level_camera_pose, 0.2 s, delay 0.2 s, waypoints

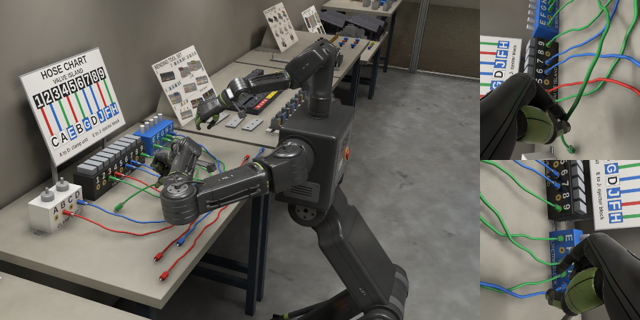R -100 821 2019, -20 86 46, -92 0 -40, 14, tips 15 27 124, 15 67 125, 7 43 74, -10 40 66, -22 39 59. L -223 855 1606, -50 86 -1, 17 8 -98, 0, tips 13 -39 125, 17 -52 126, 6 -45 63, -10 -43 56, -22 -42 51. Base. Camera 1804, 2 43 90, 100 -5 0
R475705755480586546408500460014t500500500i500500500m500500500r500500500l500500500 L444714652450586499517508402000t500500500i500500500m500500500r500500500l500500500 B500500500

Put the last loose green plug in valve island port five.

R475705755480586547408500460012t500501500r500500499 L450721653450586497520508402001t503486495i502512495m500501501l501501500
